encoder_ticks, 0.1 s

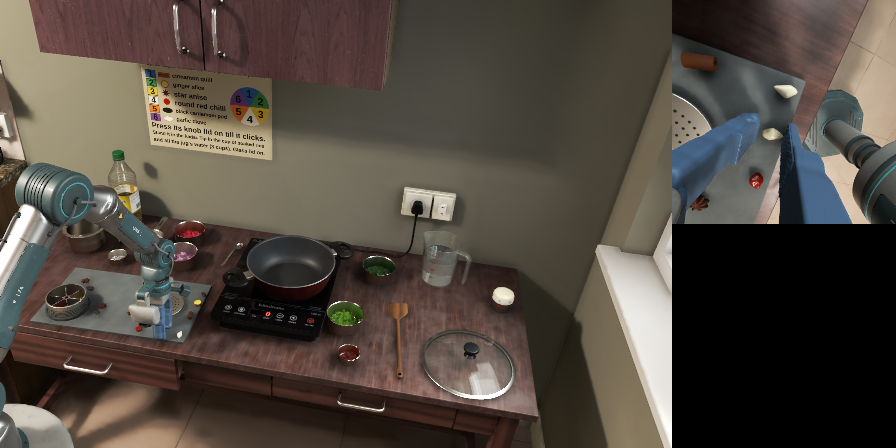R joints 39 42 103 -4 43 -105, 419 -332 23, -15 5 -99, -92 35 16, 29. Torso joints 118. Base. Camera -802 -441 1142, 81 -24 -54, -25 -97 5
2492,2529,3225,1998,2535,858,29,118,0,0,2048

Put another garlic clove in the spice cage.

2491,2530,3224,1998,2536,858,23,118,0,0,2048
